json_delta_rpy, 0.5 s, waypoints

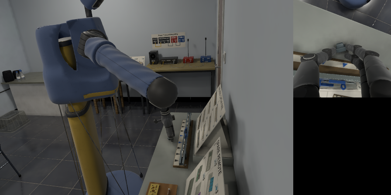R 474 -245 26, 16 8 -98, 10 99 9, 25, tips 0 -29 177, 15 20 178, -15 18 178. Base. Camera 273 -1456 798, 5 93 -37, 99 -9 -10

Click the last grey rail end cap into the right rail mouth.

{"arm": {"position": {"x": -0.5, "y": 1.5, "z": -4.2}, "rotation": {"roll": 0.9, "pitch": 0.0, "yaw": 0.0}, "grip": 0.15, "thumb": {"thumb_x": 0.0, "thumb_y": 0.3, "thumb_z": 0.8}, "index": {"index_x": 0.0, "index_y": 0.3, "index_z": 0.4}, "middle": {"middle_x": 0.0, "middle_y": -8.2, "middle_z": 0.6}}}
